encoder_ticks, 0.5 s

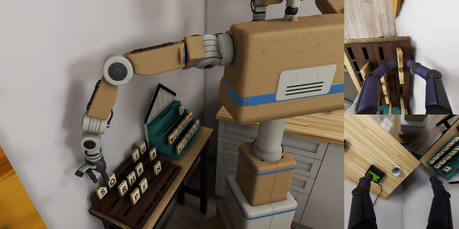R joints 126 3 -106 80 -84 38 73, 397 -101 1304, 0 0 -100, 0 100 0, 126, tips 0 -74 146, 0 74 147. L joints 50 94 -146 69 12 18 -37, 4 736 949, 8 11 -99, 61 78 14, 22, tips 0 20 146, 0 -19 147. Torso joints 717. Base. Camera -705 515 1646, 85 -12 -51, -18 -98 -6
3481,2086,838,2953,1095,2477,2879,126,0,-74,146,0,74,147,2614,3121,389,2828,2182,2248,1627,22,0,20,146,0,-19,147,717,0,0,2048

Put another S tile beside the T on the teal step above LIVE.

3481,2085,838,2952,1095,2477,2878,126,0,-74,146,0,74,147,2550,3069,363,2788,2274,2243,1709,22,0,19,146,0,-19,147,717,0,0,2048
